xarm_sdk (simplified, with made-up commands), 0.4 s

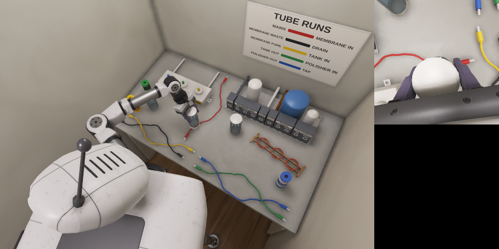R 675 -29 955, -15 -34 -93, -92 39 0, 60. Base. Camera 105 -271 1993, 43 22 -87, 20 -97 -15
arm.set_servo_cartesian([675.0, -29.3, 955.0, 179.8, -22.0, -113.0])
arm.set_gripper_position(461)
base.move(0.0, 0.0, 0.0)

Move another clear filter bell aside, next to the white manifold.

arm.set_servo_cartesian([736.4, 59.4, 952.1, 179.9, -21.8, -112.9])
arm.set_gripper_position(422)
